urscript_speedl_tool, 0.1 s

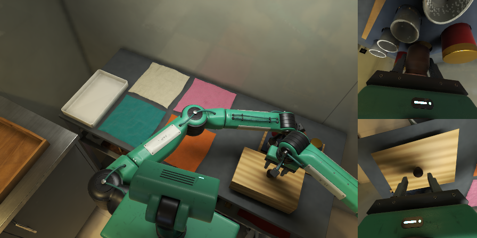R 365 975 401, 0 100 1, -88 -1 48, 54. L 536 1065 590, 57 81 13, -23 1 97, 58. Base. Camera 1132, -1 84 55, 100 1 0

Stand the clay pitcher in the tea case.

speedl(in_tool([0.000, 0.000, 0.000, 0.00, 0.00, 0.00]), a=5) # right
rq_move(129) # right
speedl(in_tool([0.002, 0.006, 0.007, 0.00, 0.00, 0.00]), a=5) # left
rq_move(145) # left
set_base([0.000, 0.000, 0.00])
